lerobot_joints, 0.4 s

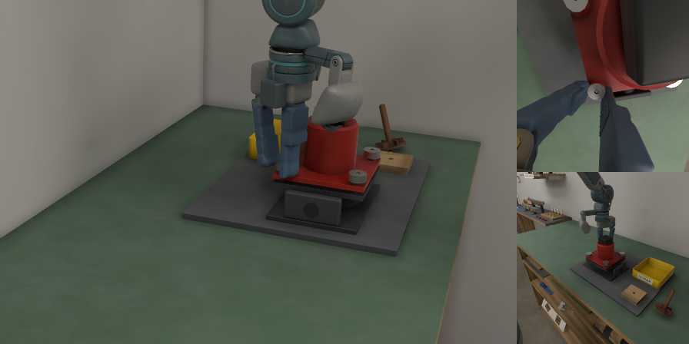R joints -17 45 91 0 44 -62, 609 182 87, -1 0 -100, -98 18 1, 24. Torso joints 256. Camera 40 1086 488, 53 -77 -36, -82 -58 4
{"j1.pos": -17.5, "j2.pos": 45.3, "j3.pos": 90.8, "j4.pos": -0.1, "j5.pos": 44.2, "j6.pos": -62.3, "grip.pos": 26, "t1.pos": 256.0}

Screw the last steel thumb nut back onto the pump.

{"j1.pos": -17.7, "j2.pos": 46.4, "j3.pos": 88.5, "j4.pos": -0.3, "j5.pos": 44.8, "j6.pos": -12.8, "grip.pos": 0, "t1.pos": 256.0}
